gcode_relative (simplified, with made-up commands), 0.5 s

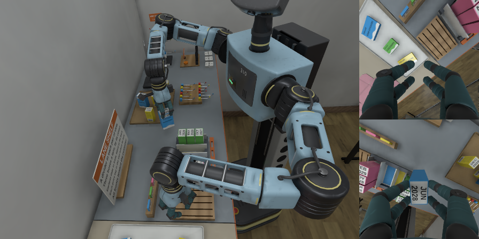R 412 -102 1040, 0 -1 -100, 8 -100 1, 31, tips 19 -24 130, 19 23 130, -19 24 130, -19 -24 130. L 479 308 1017, 0 0 -100, -92 -40 0, 17, tips 19 16 131, 19 -16 131, -19 -17 131, -19 16 131. Base. Camera 490 596 1656, -14 -70 -70, -95 30 -12

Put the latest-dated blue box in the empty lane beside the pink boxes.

T1 G91 G1 X-6.5 Y101.5 Z5.5 A0.3 B0.5 C44.5 S15.8
T2 G91 G1 X0.0 Y0.6 Z-0.2 A0.0 B0.0 C0.0 S16.9
